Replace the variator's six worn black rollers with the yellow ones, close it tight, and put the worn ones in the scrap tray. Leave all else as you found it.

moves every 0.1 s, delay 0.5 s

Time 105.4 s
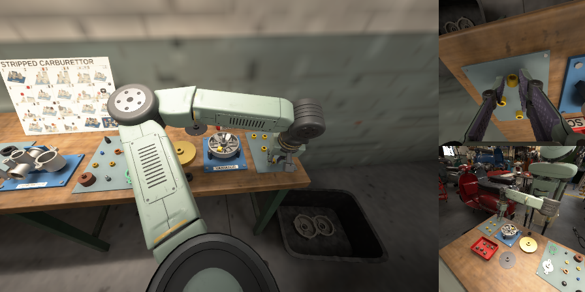C546 R548610339503596529401500511024e455551324 E495546

R500497503487463491500
R500498502488463489500
R501500502491463487500
R501501502493461485500
R501500501494464485500
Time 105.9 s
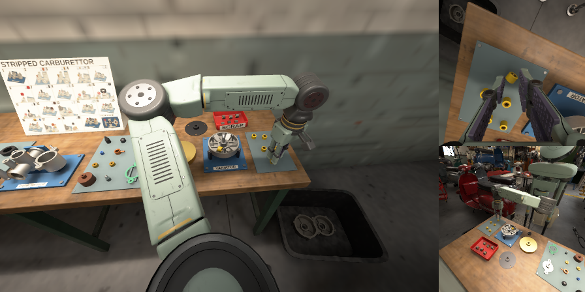C546 R549607340499600503415501448024e460549326 E495546

R501500500497478491500
R501500500499492497500
hold
hold
R499502500
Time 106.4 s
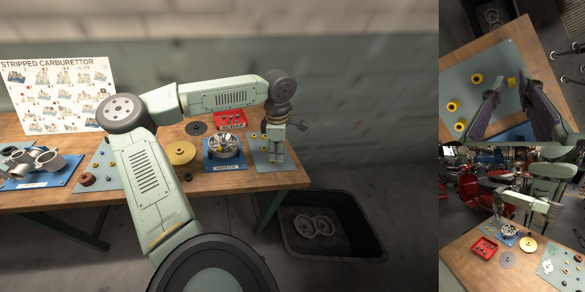C546 R549606341526596492470500405024e449554321 E495546

R498505500
R498507500
R499507500
R500507500
R500507500
